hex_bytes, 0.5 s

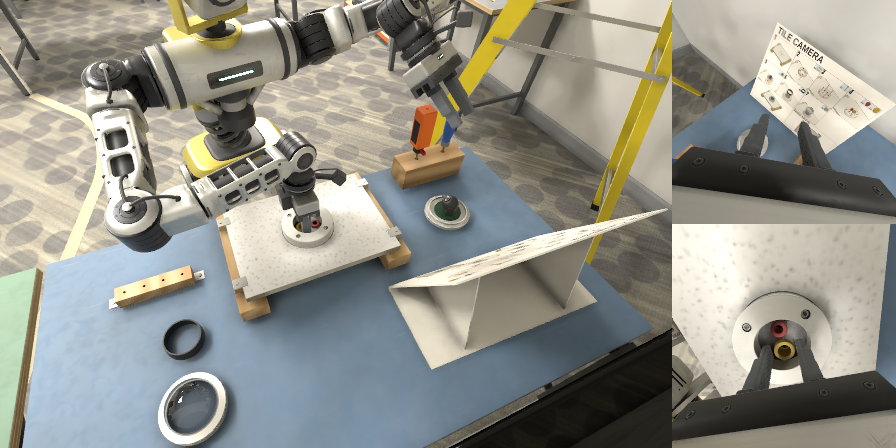R -72 629 522, 0 100 0, 38 0 -92, 33. L 235 371 574, 60 66 -46, -61 1 -79, 41. Base. Camera 705, 1 77 64, 100 -1 0

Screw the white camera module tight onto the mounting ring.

6EF8A643D7EC962959B3E504735A8994F48565F634800800800
